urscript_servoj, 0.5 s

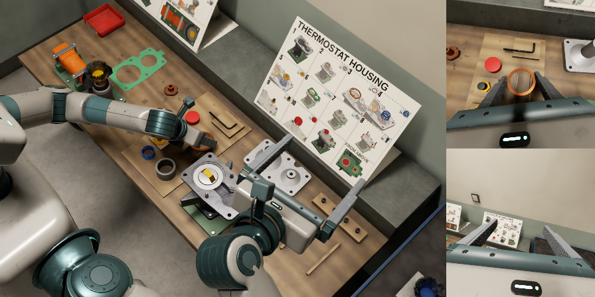R joints 69 78 -2 143 -98 90 50, 460 -383 1482, 95 12 -29, 13 -99 0, 128. L joints 38 25 -62 110 -164 91 77, 620 102 870, 54 2 -84, 20 -97 11, 78. Torso joints 818. Base. Camera 32 -588 2234, 38 38 -84, 71 -70 0
servoj([1.2011, 1.3548, -0.0415, 2.4916, -1.7178, 1.5755, 0.8681]) # right
rq_move(0) # right
servoj([0.6706, 0.4435, -1.0825, 1.9271, -2.8550, 1.5900, 1.3435]) # left
rq_move(100) # left
set_torso([0.818])
set_base([0.000, 0.000, 0.0000])

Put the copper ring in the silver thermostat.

servoj([1.1896, 1.3591, -0.0333, 2.4931, -1.7178, 1.5702, 0.8680]) # right
servoj([0.9279, 0.4699, -1.1838, 2.1318, -2.6242, 1.7394, 1.3406]) # left
rq_move(120) # left
set_base([0.000, 0.000, -0.0002])
